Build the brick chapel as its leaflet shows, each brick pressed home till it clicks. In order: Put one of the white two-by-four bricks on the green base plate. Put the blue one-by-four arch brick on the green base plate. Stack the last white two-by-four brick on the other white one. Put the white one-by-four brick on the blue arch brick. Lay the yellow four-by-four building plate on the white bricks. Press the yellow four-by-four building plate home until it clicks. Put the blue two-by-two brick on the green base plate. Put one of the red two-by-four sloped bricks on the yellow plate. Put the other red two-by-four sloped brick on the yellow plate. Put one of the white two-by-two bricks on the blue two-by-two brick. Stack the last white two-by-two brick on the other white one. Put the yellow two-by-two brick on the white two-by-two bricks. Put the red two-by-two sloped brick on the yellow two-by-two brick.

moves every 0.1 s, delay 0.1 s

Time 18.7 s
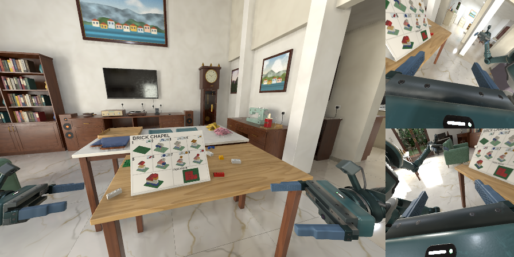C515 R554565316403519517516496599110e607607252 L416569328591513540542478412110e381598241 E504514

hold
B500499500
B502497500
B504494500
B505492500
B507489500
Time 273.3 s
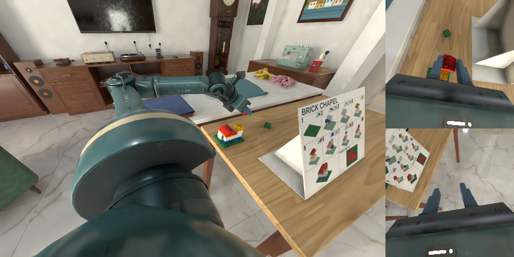C538 R635523206548564560578500438045e584540125 L559571375572562531540500408030e445540351 E569537

hold
hold
hold
hold
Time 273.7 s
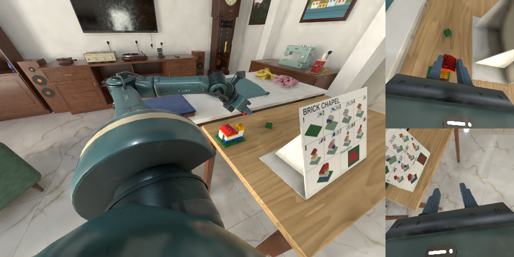C538 R635523206548564560578500438045e584540125 L559571375572562531540500408030e445540351 E569537

hold
L501505501
L501511501
L501517501500501500500
L500520502
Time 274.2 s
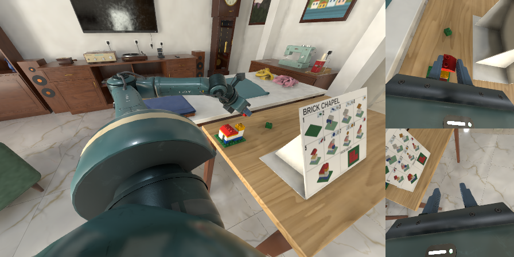C538 R635523206548564560578500438045e584540125 L560574375572562531540500408030e446540351 E569537

L500519501500501500500
L500513500
L500507500
hold
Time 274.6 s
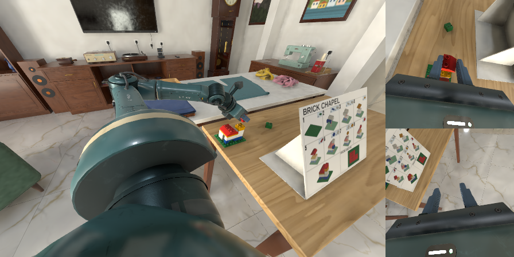C538 R635523206548564560578500438045e584540125 L560581376572562530538500408030e446539351 E569537

hold
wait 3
L500500501
hold
hold
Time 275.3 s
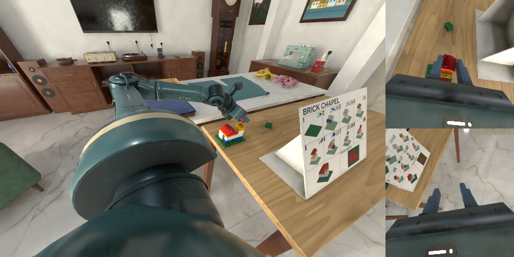C538 R635523206548564560578500438045e584540125 L560581376572562530539500408030e446539351 E569537

hold
L496502499501499500500
L494506498
L495509498501499500500
L498509499
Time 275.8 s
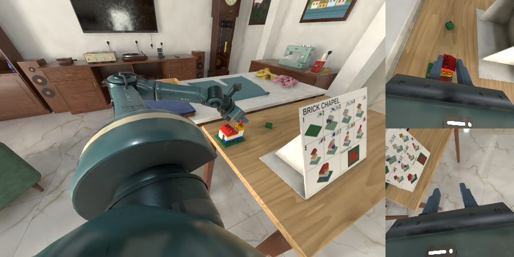C538 R635523206548564560578500438045e584540125 L558583376572562531539501408030e445539350 E569537

L499506500
hold
hold
hold
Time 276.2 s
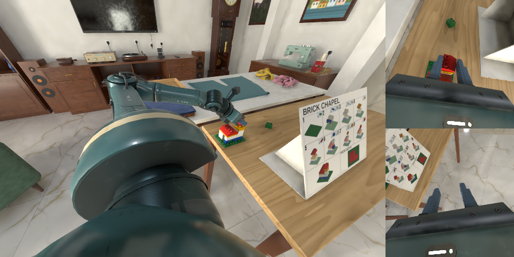C538 R635523206548564560578500438045e584540125 L558585375572562532540501408030e445539350 E569537

L500501500
L501502500
L501503500
L500504500
L500504500
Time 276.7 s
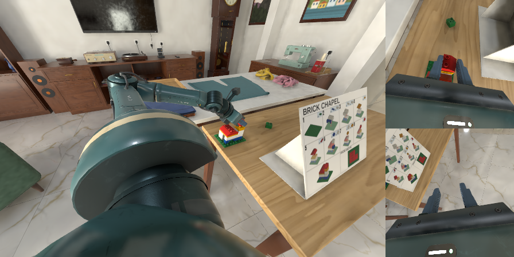C538 R635523206548564560578500438045e584540125 L558586375572562532540501408030e445539350 E569537

L500503500
L500505500
L499508500500500501500
L499511500499500502500
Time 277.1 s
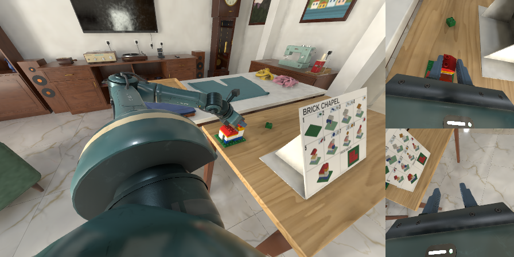C538 R635523206548564560578500438045e584540125 L558587376572561532540502408030e445539351 E569537

L499514500498500503500
L499514500
L499515500
L499516500499500504500
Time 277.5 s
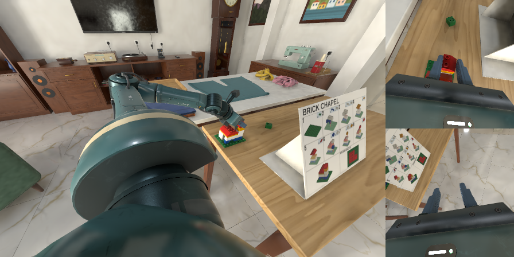C538 R635523206548564560578500438045e584540125 L558588376572561532540501408031e446539351 E569537

L499515500
L499511500499500503500
L499506500499500502500
L499501500
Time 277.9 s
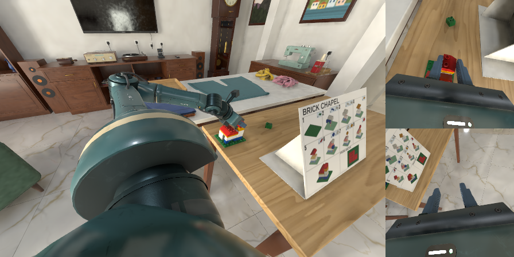C538 R635523206548564560578500438045e584540125 L558588376572561532540501408031e445539351 E569537

L500497500500500501500
L500496500
hold
hold
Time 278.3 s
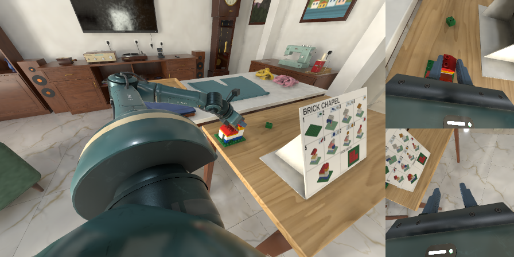C538 R635523206548564560578500438045e584540125 L558587375572562532540501408031e445539350 E569537

hold
L500501500
L500503500500500500515
hold
hold
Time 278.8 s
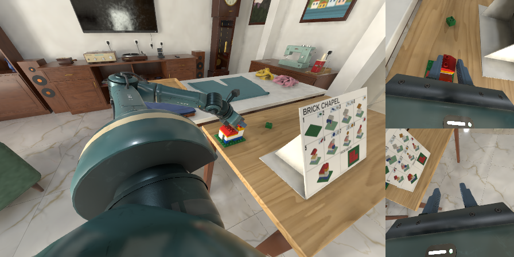C538 R635523206548564560578500438045e584540125 L558587375572562532540501408041e445539350 E569537

hold
hold
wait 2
L500493500
L500484500500500500524
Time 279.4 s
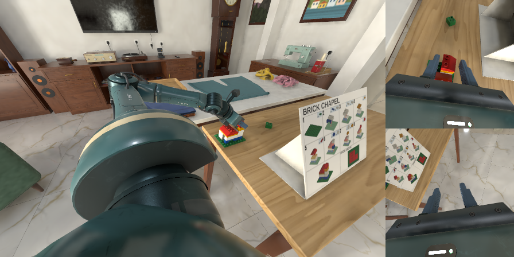C538 R635523206548564560578500438045e584540125 L558586375572562532540501408046e445539350 E569537

L498474498
L495468494
L490467486e487500492
L485469480
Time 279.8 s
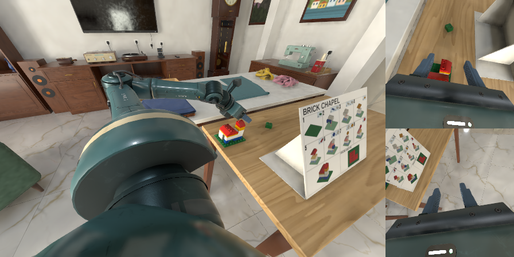C538 R635523206548564560578500438045e584540125 L555573372572562532540501408070e441538348 E569537

L483471478
L484473479
L487479483
L491486488
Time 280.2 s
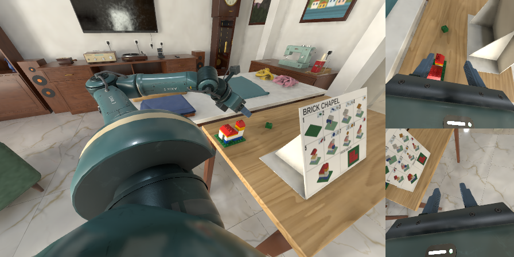C538 R635523206548564560578500438045e584540125 L548562363572562532540501408070e435538343 E569537

L496493494
hold
hold
hold
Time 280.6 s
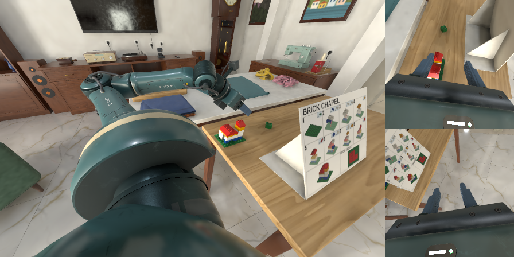C538 R635523206548564560578500438045e584540125 L547560361572562532540501408070e434538342 E569537

hold
hold
hold
hold
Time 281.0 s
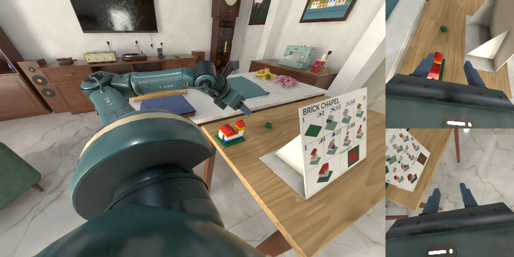C538 R635523206548564560578500438045e584540125 L547560361572562532540501408070e434538342 E569537

hold
hold
hold
hold
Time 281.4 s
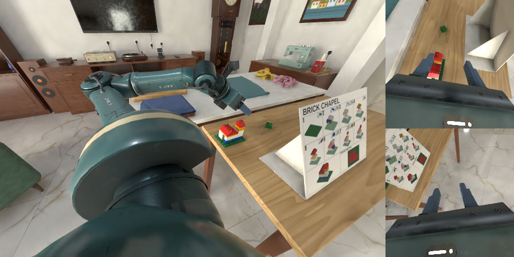C538 R635523206548564560578500438045e584540125 L547560362572562532540501408070e434538342 E569537

done
